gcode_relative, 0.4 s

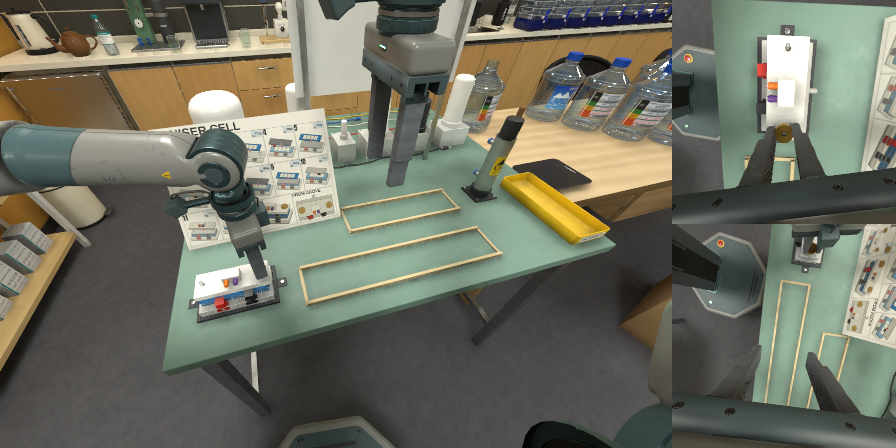R 467 -130 1118, 0 0 -100, 99 15 0, 68. L 475 111 878, 0 0 -100, 94 33 0, 25. Base. Camera 135 -11 1334, 70 -9 -71, -13 -99 0

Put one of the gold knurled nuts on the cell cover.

T2 G91 G1 X0.0 Y0.0 Z0.0 A0.0 B0.0 C-0.8 S16.0
